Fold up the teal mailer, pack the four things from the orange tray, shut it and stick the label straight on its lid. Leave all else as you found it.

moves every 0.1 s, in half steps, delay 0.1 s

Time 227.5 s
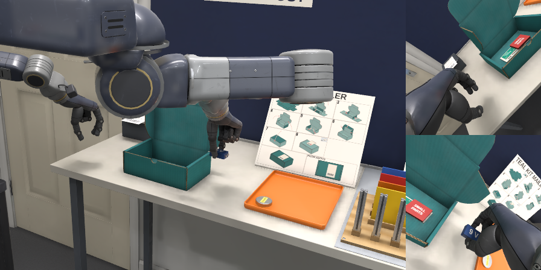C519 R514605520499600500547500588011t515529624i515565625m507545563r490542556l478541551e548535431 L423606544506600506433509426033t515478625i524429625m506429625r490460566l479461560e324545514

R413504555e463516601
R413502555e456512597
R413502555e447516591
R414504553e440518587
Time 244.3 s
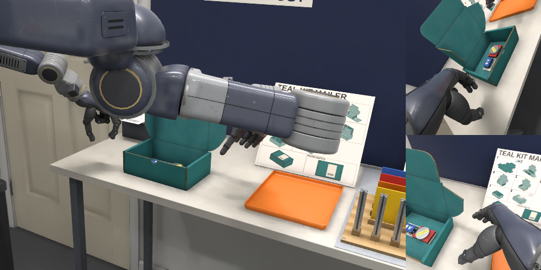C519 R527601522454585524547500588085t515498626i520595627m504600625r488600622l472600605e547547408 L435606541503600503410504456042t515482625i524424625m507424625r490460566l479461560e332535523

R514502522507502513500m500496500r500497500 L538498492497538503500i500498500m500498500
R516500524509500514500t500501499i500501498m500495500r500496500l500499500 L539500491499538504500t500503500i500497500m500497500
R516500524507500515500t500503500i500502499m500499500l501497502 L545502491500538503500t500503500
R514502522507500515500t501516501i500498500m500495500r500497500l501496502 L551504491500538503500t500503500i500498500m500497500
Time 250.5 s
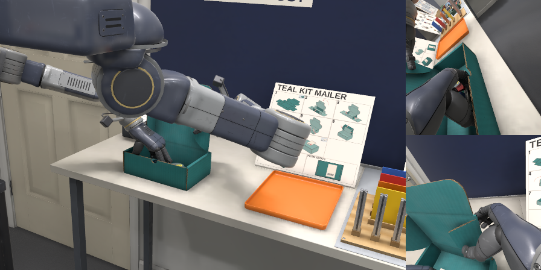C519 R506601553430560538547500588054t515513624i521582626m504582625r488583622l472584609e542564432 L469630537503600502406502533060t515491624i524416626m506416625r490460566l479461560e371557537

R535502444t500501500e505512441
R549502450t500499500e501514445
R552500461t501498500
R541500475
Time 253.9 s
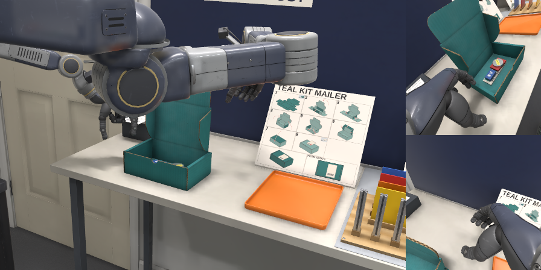C519 R528575557465592519547500588055t515512624i521582626m504582625r488583622l472584609e543528445 L444606550517596476415502447070t515496625i524411625m506411625r490460566l479461560e341535529

R482484516493500487500e478468534 L514500514487466490500
R476488513493500487500 L521502510490466490500t500501500i500499500
R472494512494500486500 L526506505490466490500
R469496512494500486500 L530506504490466490500t500501500i500499500m500499500
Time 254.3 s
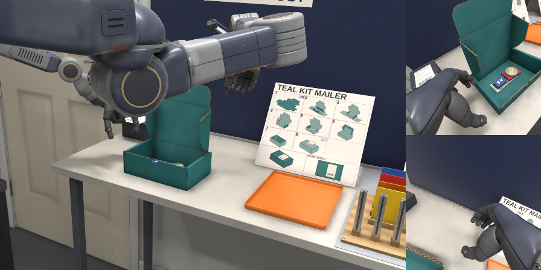C519 R524571562476596513547500588055t515512624i521582626m504582625r488583622l472584609e537520454 L449607554531591473434500425071t515496625i524410625m506410625r490460566l479461560e346528531

R468498510493500485500 L528506505490466490500
R468498510493500485500 L527508507490466490500
R468496510494500486500 L518514507491472492500
R468496510493500487500 L511522503494480494500
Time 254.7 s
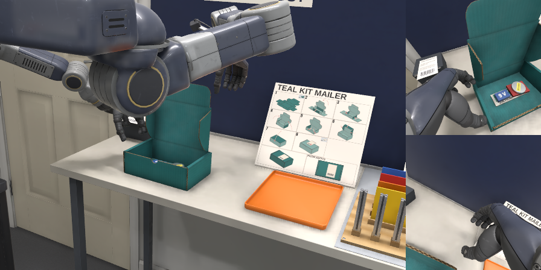C519 R519571564485599508547500588055t515512624i521582626m504582625r488583622l472584609e533517459 L455608555543587474452497412073t515497625i524409625m506409625r490460566l479461560e347535532

R468496510493500487500e462484539 L506530500
R469496509494500486500 L503534497
R473496507496500487500 L501524496e507518501
R480496506496500490500 L500512497e509506503
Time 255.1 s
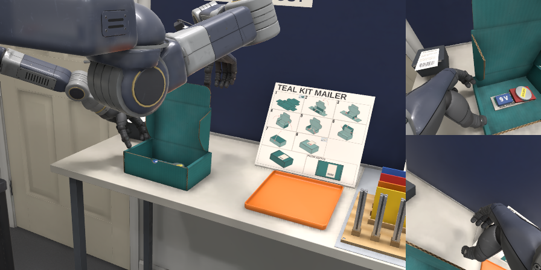C519 R512571567496600503547500588055t515512624i521582626m504582625r488583622l472584609e526513466 L457614556547585476460496408074t516498625i524409625m506409625r490460566l479461560e347546532

R492498503 L500506497e504504501
Le500504500
hold
R500500497 Lt497499500
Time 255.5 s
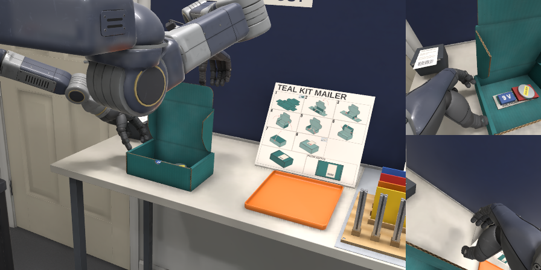C519 R509570568500600500547499588055t515512624i521582626m504582625r488583622l472584609e523512469 L456615556547585476460496408074t517498625i524409625m506409625r490460566l479461560e348546532

hold
Lt497498500
hold
R499498496 Lt496498499
Li499500500
Lt497499500
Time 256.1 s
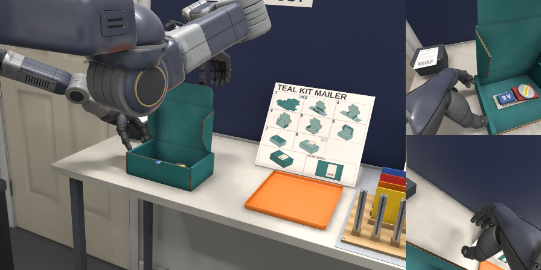C519 R509570568500600501547500588055t515512624i521582626m504582625r488583622l472584609e523512469 L457615556547585476460496408074t515498624i524409625m506409625r490460566l479461560e348546532

Lt501501500
hold
L501492496499496501500t502501500
L501470493499490501500
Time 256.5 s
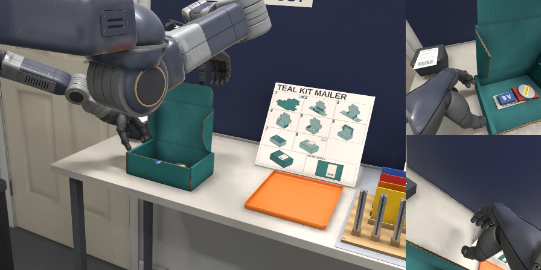C519 R509570568500600501547500588055t515512624i521582626m504582625r488583622l472584609e523512469 L457615556548585476461497408073t514497624i524409625m506409625r490460566l479461560e347548531

L507468490500492500500
L514490489500496500500e516502507
L517512488i501500500
L508524494
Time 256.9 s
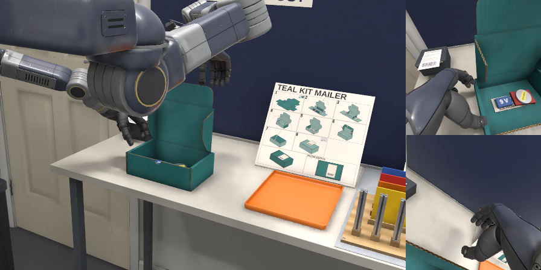C519 R509570568500600501547499588055t515512624i521582626m504582625r488583622l472584609e523512469 L459612554549585478465496406074t515498624i523409625m506409625r490460566l479461560e349549532

L500522497
L499514499
R500500497 L499512499i499500500
Li498500500
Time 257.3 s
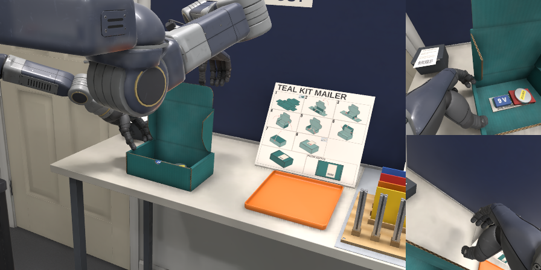C519 R509570568500600501547499588055t515512624i521582626m504582625r488583622l472584609e523512469 L459614554549584479465497406074t517498624i525409625m506409625r490460566l479461560e349552531

Lt497499500
hold
Lt496498500i497500500
R491500492
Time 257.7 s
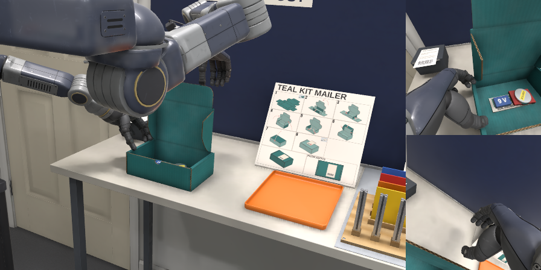C519 R509570568500600501547499588055t515512624i521582626m504582625r488583622l472584609e523512469 L460614554550584479465497406074t517499624i525409625m506409625r490460566l479461560e349552531

R473498479 Lt495498501i497500501
R459498465500498500500t500498500i500502500m500502500r500502500l500502500
R451500452 L497512497
R456504445t500495500i500504500m500505500r500504500l500504500e515496481 Lt497499500m500501500
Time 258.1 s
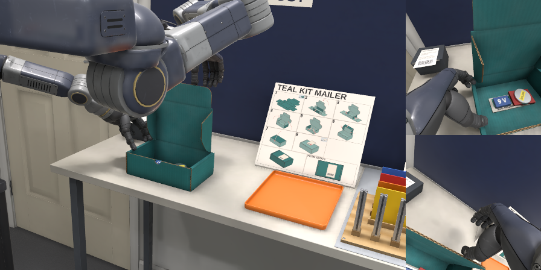C519 R502570562500600501546499589057t515511624i521583626m504583625r488584622l472586609e523510467 L460614554550584479465497406074t516498625i524409626m506409625r490460566l479461560e349552531

R465508444t500495500e522512483 Lt498494500i499502500m500503500r500500499l500500499
R471514447t500492500i500505500m500505500r500505500l500504499e521512484 Lt499487500i499506500m500507500r500500497l500500498
R474520447t500491500e520516486 Lt500480499i499510500m500509499l501500497
R474526447t500489499i500506500m500505500r500506500l500505498e520522488 Lt499484499i499509500m500505499r500500497
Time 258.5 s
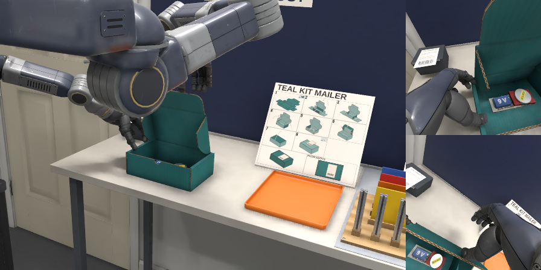C519 R494572550500600501546499589066t515507625i521588626m504588625r488589622l472590609e528511463 L460614554550584479465497406065t517492625i525410626m506414625r490460565l479461558e348552531

R474530449t500490499 Lt498495499i499506500m500499500r500500497l501500497
R477532452t500488499i500505500m500506500r500505500l500506498 Lt497504500i498503500m500496501r500500497
R477538452501500499500t501489499m500504500 Lt497507500i498502500m500496501r500500497l500500498
R480542455506500497500t500489498i500505500m500505500r500505500l500505498 Lt497508500i498501500m500496500r500499497l500499498
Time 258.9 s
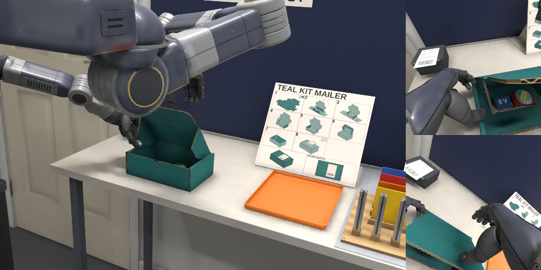C519 R489579540500600501546499589082t515497624i521594626m504594625r488595622l472595607e531514460 L460614554550584479465498406056t518484624i525411625m506414625r490460561l479461555e348552531

R481544459507500496500t500492498 Lt497509500i498500500r500499499l500499499
R483548463508500494500t500491498i500505500m500505500r500505500l500504498e501516507 L499510496t497508500m500498500r500499500l500499500
R484550468510498496500e496514510 L497508497r499499502l500500502
R486552472510500496500t500494498i500504499m500505500r500505499l500504498 L490496502499502504500t497505500i499500500m500499500
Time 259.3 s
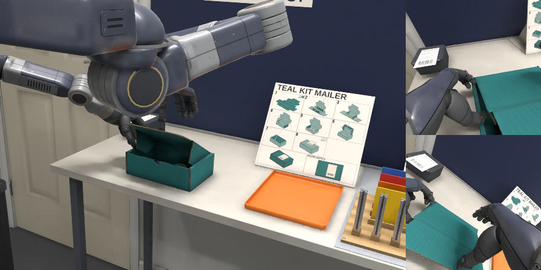C519 R485590531504600508546491588096t515487623i521600626m504599625r488600622l472599605e532517460 L460614554550584479465497406065t518491625i525410625m506411625r490459560l479460554e349552531

R488552478510500496500t500497498 L482476507499504504500m500499500r500500502l500500502
R491542483508500494500i500503499m500503500r500503500l500503498 L482468513501512504500t498503500r500501502l500500502
R494528489506500497500t499501500m500502500r500502500 L490478516506524506500t499503500i500499500m500498500r500501505l500501504e516416515
R497518492504500499500t500502501m500502500l500502499 L500490517507530507500r500501503l501501503e533410518
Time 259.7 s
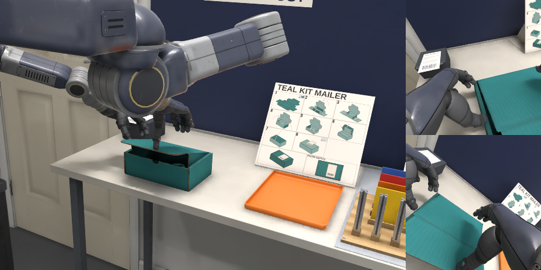C519 R482600528507599514545484588096t515484621i521604625m504604625r488605622l472602604e532523463 L456610556546586477459497409070t515495625i524410625m506410625r490460563l478460557e347544532

R501514496t501504501r500501500 L504492521509532506500r500500502l500500502e534440514
R500514497503500497500t502505502i500501500m500501500r500501500 L506494523509532506500r500500501l500500501e514492505
R499514496t502506502m500501500r500501500 L506498520510534507500
R499512496503500500500t501506502i500501500m500501500r500501500 L506498517510536507500
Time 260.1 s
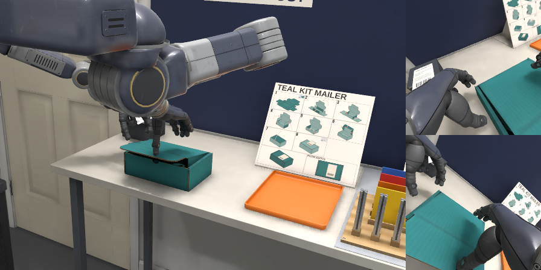C519 R482604527508598516545482587096t517488622i521606624m504605625r488606621l472604602e531527465 L457609562534590473435501424073t515497625i524409625m506409625r490460566l478461560e352535535

R500512497504500499500t500506501 L506496517510536507500
R499512496 L506498517510536507500
R499512496t499501500 L506498517510536507500
R500512497e499504504 L507498518510536507500
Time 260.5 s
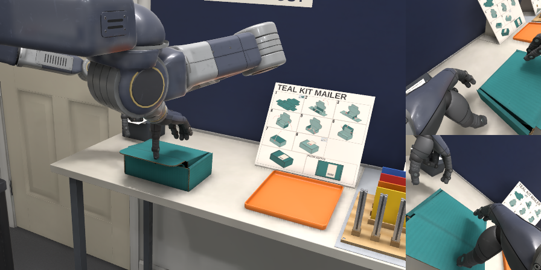C519 R482606527509598518545480587096t517492623i521606624m504606625r488607621l472604602e531528465 L458609566523593472419502441073t515497625i524409625m506409625r490460566l478461560e354544535

R500510497e494504506 L506498520510536507500
R500508497501500499500e496508504 L507496518510536507500i500499500
R500510494t499500500e501508501 L509498517510536507500
R500510494503500500500e501506501 L513500513511534506500t500501500
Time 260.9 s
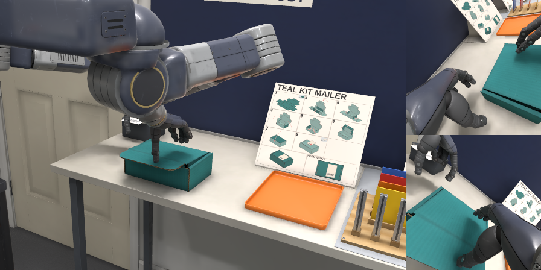C519 R482609526509598518545480587096t516492623i521606624m504606625r488607621l472604602e530530466 L459609571509596474405501469073t515497625i524409625m506409625r490460566l478461560e364549537

R500510497 L521504507513534504500
R500508497 L528506502514534503500t500502500i500499500m500499500
R499508496 L535508498516534501500
R499510496t499500500 L540512494517534500500i500498500m500498500
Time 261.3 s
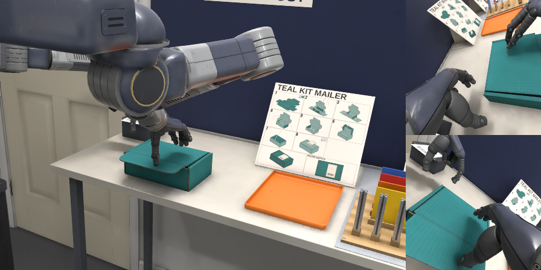C519 R482611526509598519545479587096t516492623i521606624m504606625r488607621l472604602e530532467 L465610573502599483400501496076t515499625i524408625m506408625r490460566l478461560e376551538

R499510496501500499500 L541512492517534500500t500501500
R499510496 L540512494517532500500t500501500m500498500
R500510497 L542512491516532498500
R500510497t499501500 L549516484514530500500e568500494
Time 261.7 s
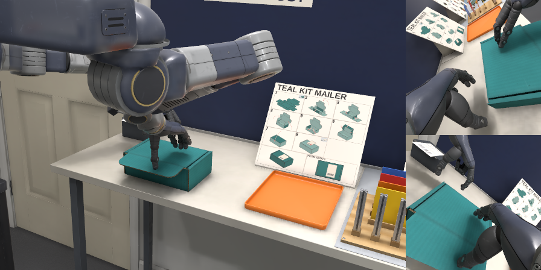C519 R481613526510598519545479587096t516491623i521606624m504606625r488607621l472604602e530533467 L473613572500600494402501518078t515500625i524407625m506406625r490460566l478461560e385552538

R500512497t499502500 L560520472508524500500e573500488
R500510497 L567522465506518500500
R501508499504500499500 L562520462503512500500
R501508499 L543514470500508500500
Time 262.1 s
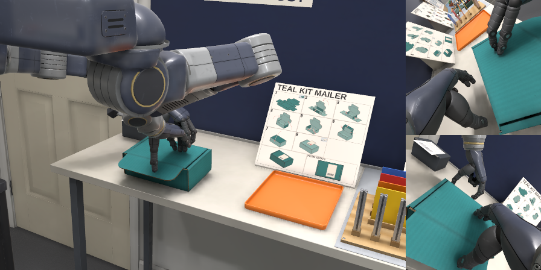C519 R481614525509598519545479587096t515490623i521606624m504606625r488607621l472604602e530535468 L487618566500600500406500535079t515500625i524407625m506406625r490460566l478461560e400553535

L520506486
L504502496
hold
hold
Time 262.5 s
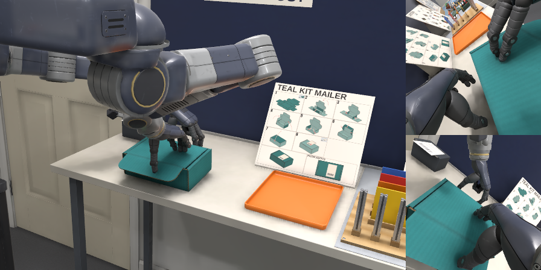C519 R481615525510598520545478587096t515491623i521606624m504606625r488607621l472604602e530535468 L491620563500600500407500537079t515500625i524407625m506406625r490460566l478461560e407554533

hold
hold
hold
hold
hold
Rt500501500
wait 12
Rt501501501m499499500
hold
hold
hold
Rt501502500m500499500
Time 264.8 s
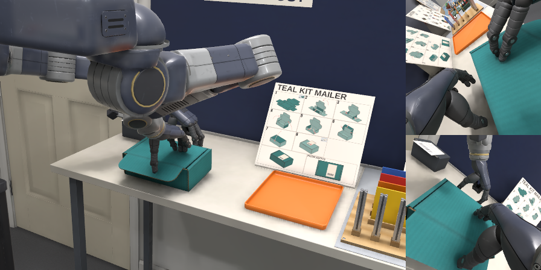C519 R481615525510597520545478587096t516490623i521606624m504606625r488607621l472604602e530535468 L491620563500600500407500537079t515500625i524407625m506406625r490460566l478461560e407554533

hold
hold
Rt500503501
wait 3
Rm500499501
Rt500502500
hold
hold
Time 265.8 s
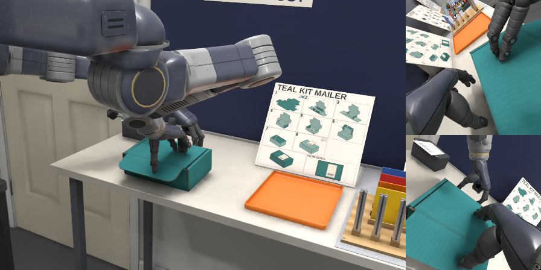C519 R481615525510598520545478587096t516491622i521606624m504607626r488607621l472604602e530535468 L491620563500600500407500537079t515500625i524407625m506406625r490460566l478461560e407554533

Rt500501500
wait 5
Rm501498500
hold
hold
Rm500499500
hold
L497498497
R493500487 L494498494
R484496476503498497500e493502507 L491500492
R480488472500498500500 L487500487
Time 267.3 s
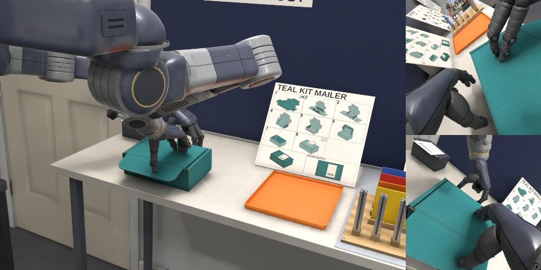C519 R481614524510597520545478586096t516491623i521606624m504607625r488607621l472604602e530535468 L491620563500600500407500537079t515500625i524407625m506406625r490460566l478461560e406554533

R481480476496498501500 L484498485501498499500
R493480496m500501500 L487498487
R504486516t500499501 L493498493
R512492525503500500500t500497501e499488499
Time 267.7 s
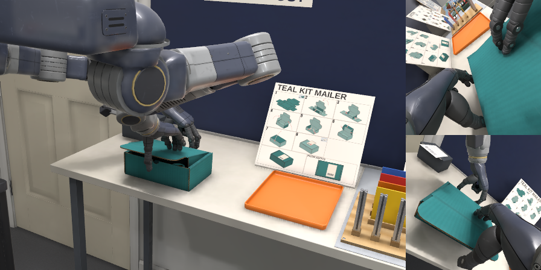C519 R478611521510598519544479587096t516492623i521606624m504606625r488607621l472604602e529534468 L488620561500600501407500536079t515500625i524407625m506406625r490460566l478461560e400555535

R514492528506500497500t500497500
R515490531508500497500t500499500
R517492534510502496500t500503501 Lt503501500i501499500
R522494538508502494500t500506502 L498500487i503499500
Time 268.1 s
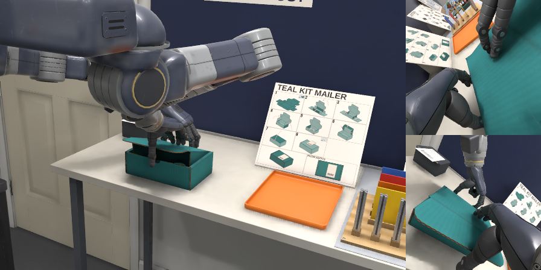C519 R480609527511597523543475587096t515482621i521606624m504606625r488607621l472604602e529532468 L488620562501600501406500535078t511500624i520406625m506406625r490460566l478461560e399555535

R523494542510502496500t501509503e497494503 Lt507501500i503499500
R526492545517502491500t501509503e493500507 Lt508501500i505499500
R520492539521502490500t501509503 Lt508501500
R514490528520502491500t501507502 Li505499500
